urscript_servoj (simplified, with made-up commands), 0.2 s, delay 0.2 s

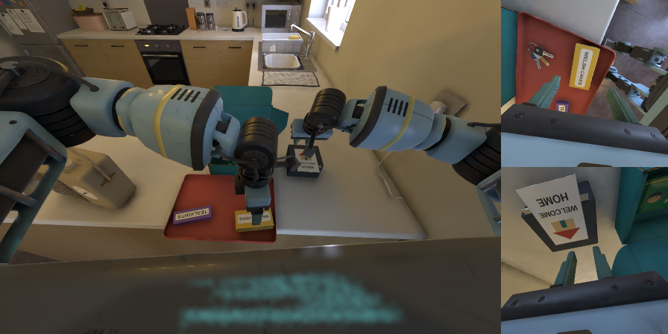R joints 92 43 -86 104 -122 79 -110, 547 -213 136, 49 -5 -87, 10 99 0, 30. L joints 110 9 -101 112 -84 78 13, 311 -26 130, 1 1 -100, -100 -4 -1, 83. Torso joints 513. Base. Head -3 49. Camera 97 -4 525, 66 -4 -75, -6 -100 0
right: servoj([1.6103, 0.7525, -1.5059, 1.8223, -2.1274, 1.3845, -1.9277])
right: rq_move(185)
left: servoj([1.9152, 0.1502, -1.7678, 1.9490, -1.4638, 1.3557, 0.2341])
left: rq_move(62)
set_torso([0.513])
set_base([0.000, 0.000, 0.0000])
set_head([-0.0565, 0.8536])

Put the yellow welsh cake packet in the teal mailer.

left: servoj([1.8298, 0.1329, -1.8472, 1.9151, -1.5679, 1.2977, 0.2421])
set_base([0.000, 0.000, -0.0001])
